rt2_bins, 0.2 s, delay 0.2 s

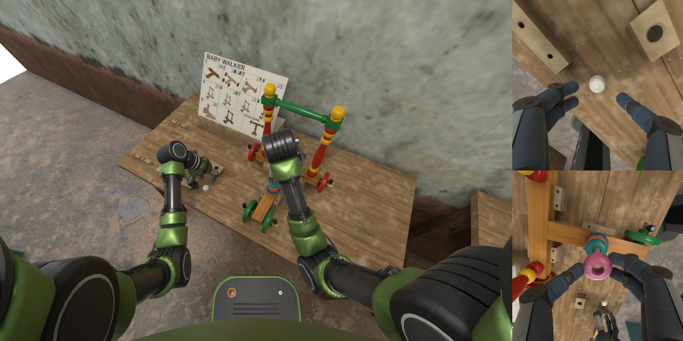R 495 -68 214, -3 0 -100, -99 16 3, 31, tips 0 -25 145, 12 23 146, -12 22 146. L 536 220 64, -2 5 -100, 31 -95 -5, 50, tips 0 34 145, 12 -33 147, -12 -33 147. Base. Head 0 57. Camera 103 1 841, 54 0 -84, 0 -100 0

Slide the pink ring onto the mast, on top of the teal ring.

0 128 128 128 128 128 128 223 128 128 128 128 128 128 128 128 128 128 128 128 128 128 128 154 128 128 128 128 128 128 128 128 128 128 128 128 128 128
